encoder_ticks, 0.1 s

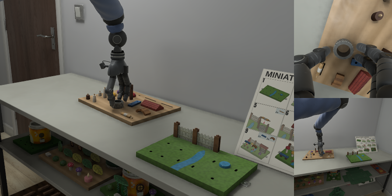R joints -11 114 -11 116 -59 11 117, 515 -665 55, -1 1 -100, 100 4 -1, 63, tips 0 -43 177, 15 42 178, -15 42 178. Torso joints 608. Base. Camera -589 -1388 475, 85 44 -30, 47 -88 2
1922,3344,1917,3368,1374,2178,3379,63,0,-43,177,15,42,178,-15,42,178,608,0,0,2048

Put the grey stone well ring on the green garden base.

1910,3341,1918,3367,1383,2168,3380,62,0,-43,177,15,42,178,-15,42,178,609,0,0,2048
